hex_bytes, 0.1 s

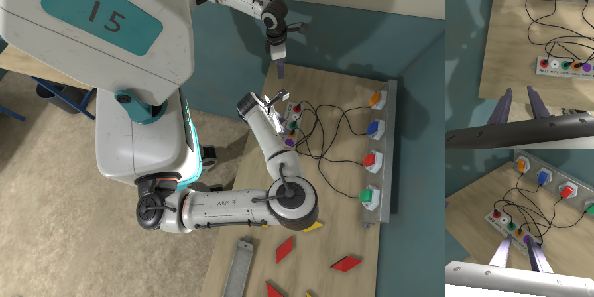R 176 722 347, 54 83 14, 25 0 -97, 40. L 187 706 595, 26 97 -1, -6 0 -100, 40. Base. Camera 861, -8 94 34, 100 8 0

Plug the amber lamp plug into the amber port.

done
